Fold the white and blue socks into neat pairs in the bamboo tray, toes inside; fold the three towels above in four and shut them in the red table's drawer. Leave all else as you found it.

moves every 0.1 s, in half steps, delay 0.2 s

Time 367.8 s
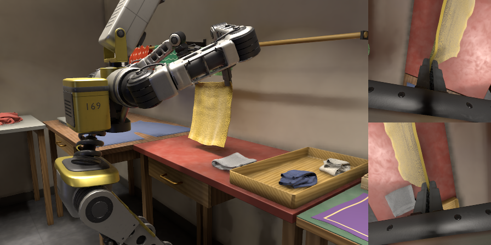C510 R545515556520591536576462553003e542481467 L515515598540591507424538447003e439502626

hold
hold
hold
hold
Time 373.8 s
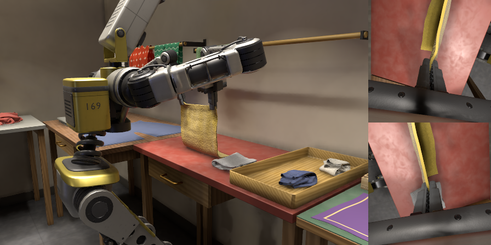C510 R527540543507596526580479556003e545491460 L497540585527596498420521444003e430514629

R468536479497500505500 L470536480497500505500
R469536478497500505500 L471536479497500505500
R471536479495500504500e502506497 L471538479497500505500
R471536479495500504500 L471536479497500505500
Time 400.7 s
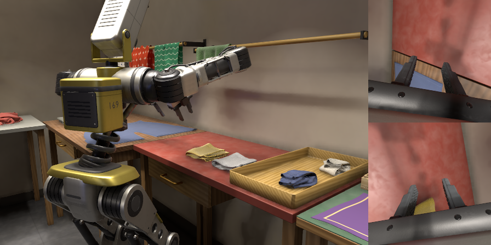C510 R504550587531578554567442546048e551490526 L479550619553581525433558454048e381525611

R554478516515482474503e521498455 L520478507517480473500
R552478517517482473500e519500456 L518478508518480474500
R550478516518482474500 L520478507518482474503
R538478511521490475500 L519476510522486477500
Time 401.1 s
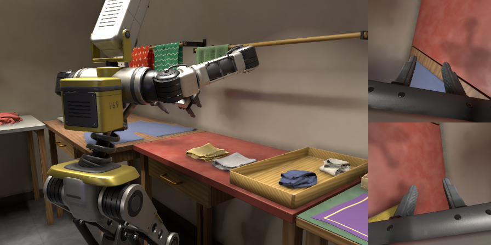C510 R516545590537564567547425546051e555490516 L484546620563565543453575454048e381529610

R524476507523498476500 L520476512525492479500
R516476505524502478500 L520476512527496479500
R516476505525504479500 L520476512527498479500
R516476505524504478500 L520476512526498481500
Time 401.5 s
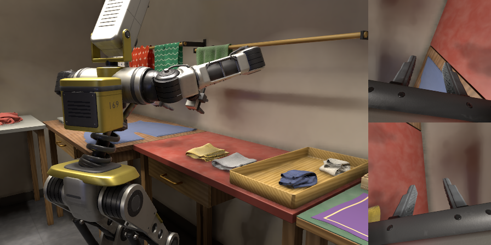C510 R523540593543546578529411536051e557493513 L488540623568546558471589464051e383533609

R515474506526504477503e499506514 L520476512526496481500
R514476504526502477500e495508516 L519474510528496480500
R515474503524502478500e500518509 L517474511527498479503
R515474503524502478500e507532501 L517474511527498479500
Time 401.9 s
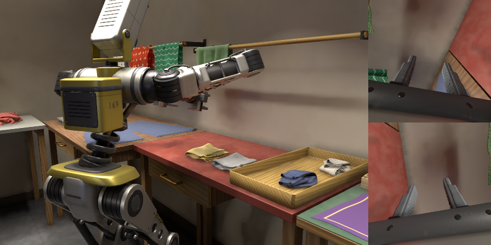C510 R527535594550523584514403518054e557495515 L492535625571523566485597482051e385538608

R515476503527504479500e506540503 L518476508528496480500
R514476501527504479500e507540501 L518476508528496480500
R513474502524502478500e505536497 L516474509527498479500
R514474501524502478500e504532495 L515474508527498479500
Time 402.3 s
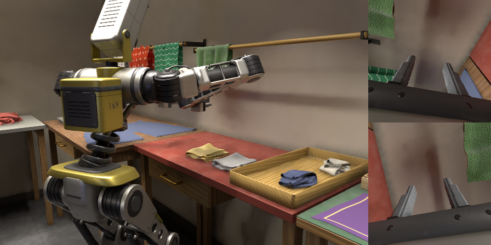C510 R530530594554498584498400499054e558502516 L496530627571498570500600502054e388543605

R514474501524502478500e503534494 L515474508526496481500
R514476501524502478500e503532494 L519474510526498481500
R517478502523502479500e504532491 L519472515524500482500
R518476504521504480500e503528489 L518472517524500482500e512502498
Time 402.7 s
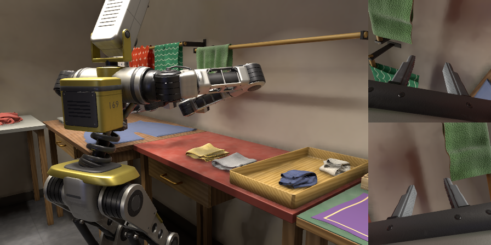C510 R533524594553475581482403482054e559509514 L500524629568474569515597521054e392548603

R518478504521504480500e503528489 L518472517524500482500e513498500
R516478505521502480500e501526490 L520474516525500484500
R517478502521502480500e499524494 L522474515524498485500
R517478502521504480500e498514501 L519472515523498483500
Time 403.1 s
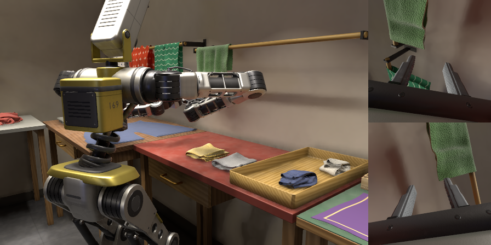C510 R536519595549454574467412467054e560515512 L504518633564454562527588538054e398547602

R517480502519504481500 L517474514523500483500
R510488501511502487500 L509484509
R502496499504500495500 L504496503505500497500
hold
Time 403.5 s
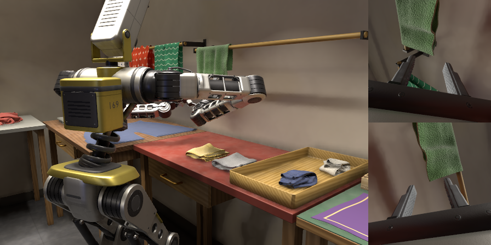C510 R540515596543438565454423456054e560517512 L508513636557437553536577552054e405545602

R500500500 L500500500
hold
hold
hold
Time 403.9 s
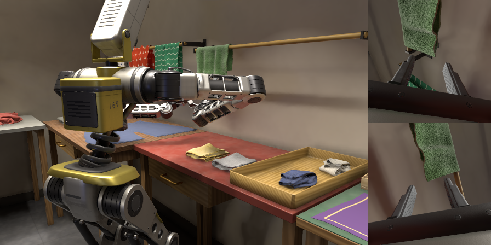C510 R540515596542437565453423456054e560517512 L508513636557436552537576553054e405545602

R503500501
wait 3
E493500
E477500
E463500
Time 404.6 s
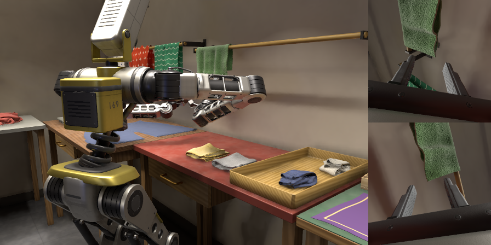C510 R540515596542437565453423456054e560517512 L508513636557437553536576553054e405545602

E463500
hold
hold
hold
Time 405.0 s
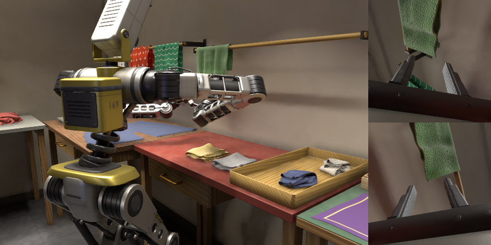C510 R540515596542437565453423456054e560517512 L508513636557437553536577553054e405545602

hold
hold
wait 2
R509486511 L512486509
R518472524 L523472520
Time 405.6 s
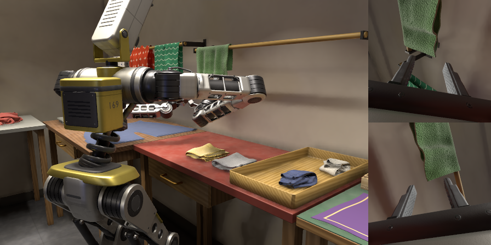C510 R540515596542437565453423456054e560517512 L508513636557437553536576553054e405545602

R522466529 L528466524
R522468529 L528468524
R517472525 L525474519
R513480520 L518480517
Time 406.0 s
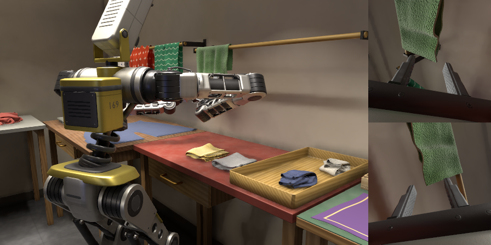C510 R544508601542437565453424456054e560514512 L513507640557436552537576553054e411541602

R511482517 L515482513
R511484517 L515482513
R511484517 L515484513
R511484517 L513484513
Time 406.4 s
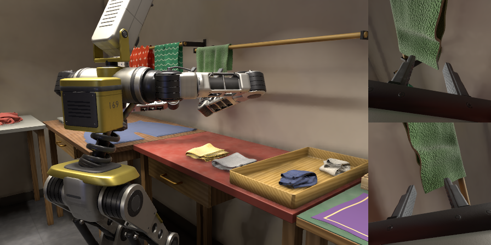C510 R547504605542437565453423456054e560512513 L517502644557436552537576553054e415538602

R507490510 L508490507
hold
R500500500 L501500502
R500500500500500500490 L500500500500500500490
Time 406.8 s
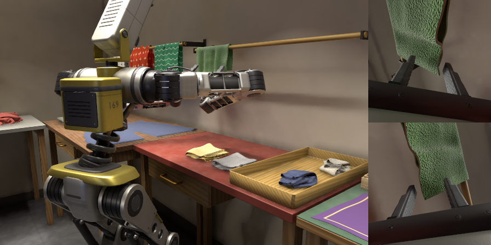C510 R549502608542437565453423456054e559512514 L519500645557436552537576553054e417536602

R500500500e501494504 L500500500
hold
hold
hold
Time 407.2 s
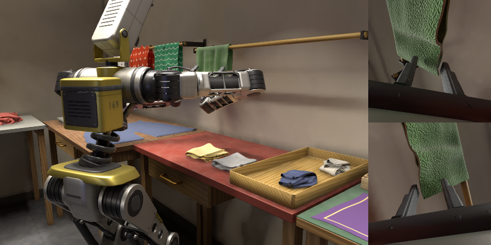C510 R549502608542437565453424455044e559511514 L519500645557436552537576553044e417536602

R500500500500500500489 L500500500500500500489
hold
hold
hold
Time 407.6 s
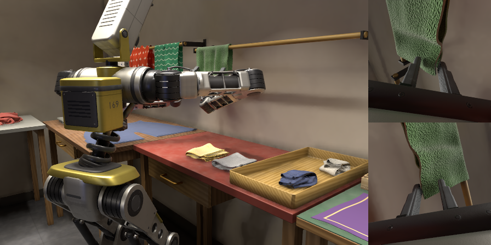C510 R549502608542437565453423456033e559511514 L519500645557436552537576553033e417536602

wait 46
R500500500500500500490 L500500500500500500490
hold
L500500500500500500497
hold
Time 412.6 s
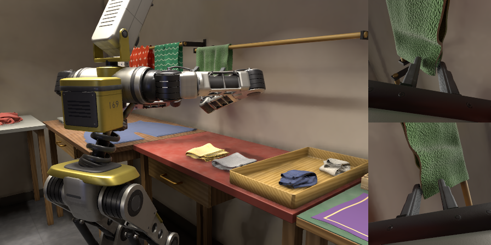C510 R549502608542437565453424455033e559511514 L519500645557436552537576553023e417536602

hold
hold
hold
R500500500500500500497
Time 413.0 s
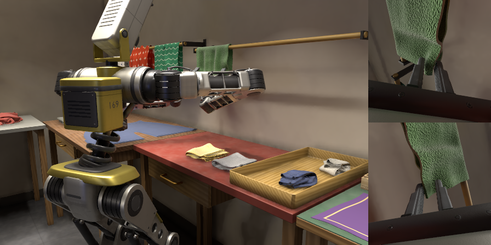C510 R549502608542437565453424455023e559511514 L519500645557436552537576553020e417536602

L500500500500500500503
hold
R500500500500500500491 L500500500500500500490
hold
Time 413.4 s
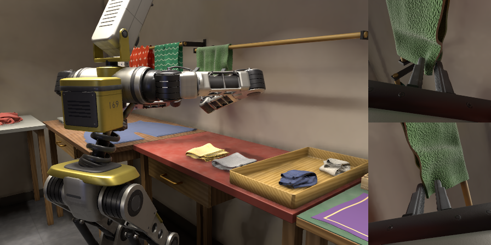C510 R549502608542437565453424455020e559511514 L519500645557436552537576553023e417536602

hold
L500500500500500500497
hold
L500500500500500500504
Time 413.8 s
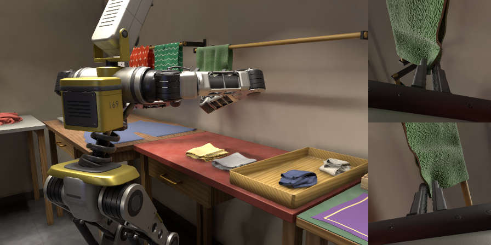C510 R549502608542437565453424455011e559511514 L519500645557436552537576553007e417536602

R500500500500500500489 L500500500500500500495
L500500500500500500494
hold
hold
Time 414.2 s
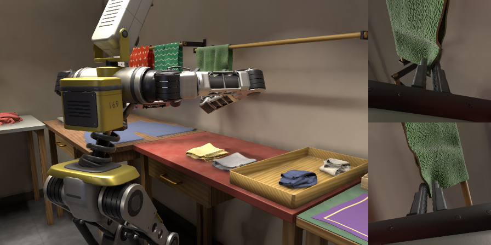C510 R549502608542437565453423455003e559511514 L519500645557436552537576553004e417536602

hold
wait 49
R484496489492498509500 L487498493490500507500
R470492480482496516500 L472496483480500513500
R461486475479494519500 L462492476475500517500
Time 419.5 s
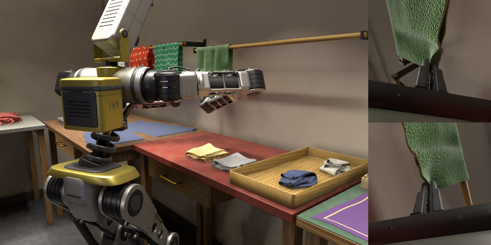C510 R548502608543437565454423456003e560510513 L519500645557437553536577553004e415537603

R461488475479492521500 L465492477475500517500
R462490474479492521500 L466494476476500518500
R462490474479492521500e501476484 L465494477478500517500
R461490475479494519500e500472490 L465496477477500515500
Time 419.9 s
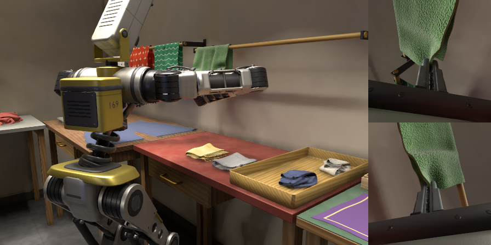C510 R540500602547455576468411467003e561507508 L511499641563455563526589537004e405538605

R462492476477494520500 L466498478475500517500
R464496480476492521500 L467498483472500519500
R467500483473490521500 L466500486472500519500e472456516
R466502486470490520500 L466502486470500520500
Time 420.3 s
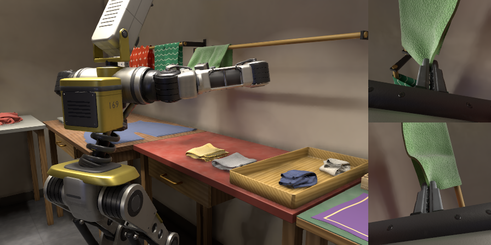C510 R532498597549475584483403481003e561502505 L504498636568475569514597521004e398532609

R466502486470490520500 L466504486470500520500
R465504484470490520500 L465502487470500520500
R467504483470490520500 L465502487470500520500
R465502481469490519500 L465502484470500520500
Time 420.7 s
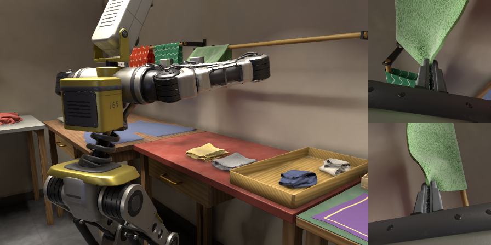C510 R525498593544500590499400501003e560496503 L496498632570500572500600500004e393524611

R465502481470490520500e493466490 L465502484470500520500
R465504481470490520500 L463502485470500520500
R464504482469490522500 L464502482470500520500
R463502481467490520500 L464502482470500520500
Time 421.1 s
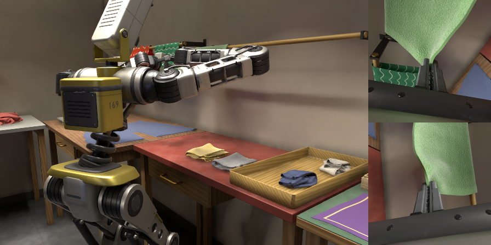C510 R518498590537522590510403520003e559491502 L489498630568522569487597481004e391518612

R465502481470492520500 L465504484470500520500
R483510488473502518500 L481510492473504518500
R502518499477512515500 L498516501478510517500
R509522506479516516500 L508520507479512519500
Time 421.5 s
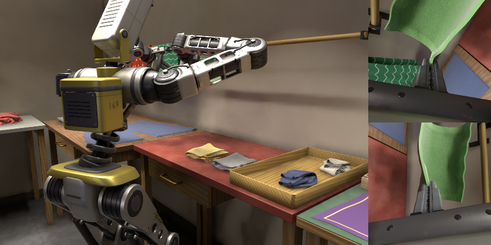C510 R511499586525546585522412542003e558486503 L482499626563546562473588461004e389512613

R508522504478518517500 L508520507481512517500
R510520503477518515500 L506520505479512516500
R508520504478518514500 L505520506479510516500
R508520504478518514500 L506520505479510516500
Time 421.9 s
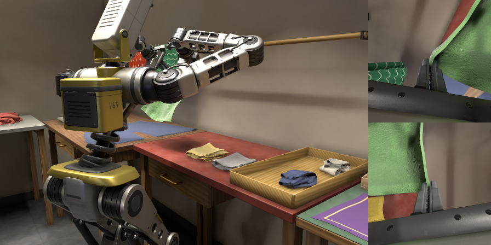C510 R512503586527565571539425553003e555483509 L482503627560565546457575450004e392510613

R508520501479518516500 L506520505482512516500
R510522503482518516500 L508522507483514518500
R511522504484518515500e496498511 L509522506485514517500
R511524504485518517500 L511522504485514517500
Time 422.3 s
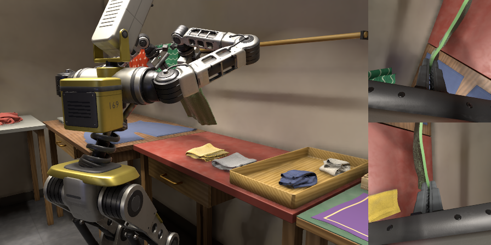C510 R513508586528578556554439558003e554483513 L483508628555578531444562444004e397508612

R510522503485520517500 L509524506485516517500
R511524504485520517500 L509524506485516517500
R511522504487518515500 L508522504487514515500
R506514501493510510500 L507512502
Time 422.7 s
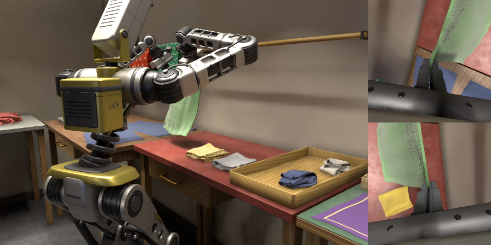C510 R516512587525587543568452556003e553483516 L486513629547587516431547445004e403507611

R502504499498504504500 L503504500498504504500
hold
hold
hold
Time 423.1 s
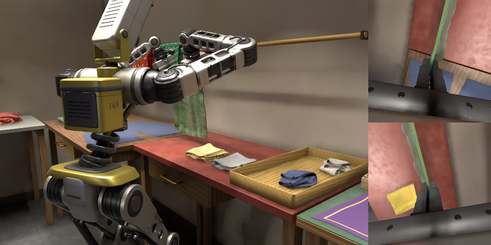C510 R517515588522590538574459553003e553484517 L487515629543590509426540447004e405506610

hold
hold
hold
hold
